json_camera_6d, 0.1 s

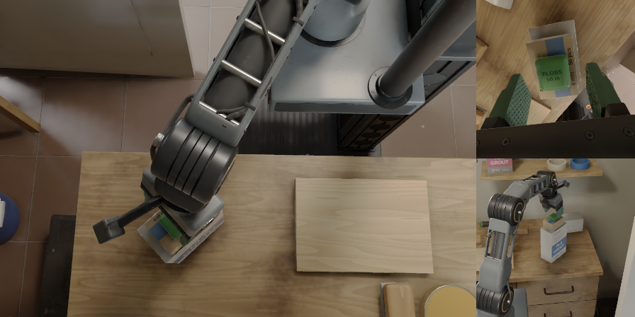R -89 77 656, -23 40 89, -68 -72 15, 65. Camera 924, 1 -22 -98
{"arm": {"position": [-0.089, 0.077, 0.656], "rotation": [-0.700, 0.565, -0.436, -0.676, -0.722, 0.149], "gripper": 0.065}}

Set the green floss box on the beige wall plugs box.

{"arm": {"position": [-0.068, 0.048, 0.629], "rotation": [-0.700, 0.565, -0.436, -0.675, -0.723, 0.148], "gripper": 0.094}}
